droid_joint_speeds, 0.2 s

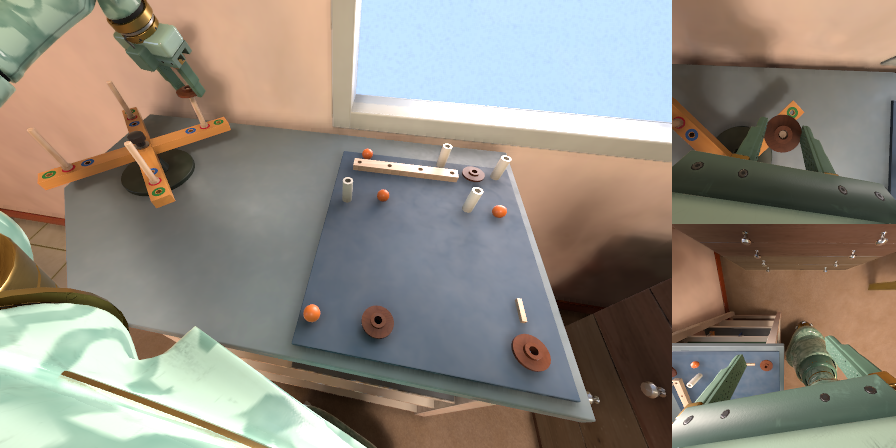R joints 153 73 -113 116 -117 137 -130, 389 -362 257, 0 0 -100, -84 -54 0, 110. L joints 90 81 -61 79 -130 105 -29, 513 600 168, 34 4 -94, 13 -99 0, 45. Torso joints 246. Base. Head 30 52. Camera 171 38 433, 53 31 -79, 50 -87 0

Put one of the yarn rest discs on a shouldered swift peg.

[0.00, 0.00, 0.00, 0.00, 0.00, 0.00, 0.00, 0.00, -0.05, 0.01, 0.00, 0.02, 0.05, -0.08, 0.04, 0.67, 0.000, 0.000, 0.000, 0.00, 0.00, 0.00]
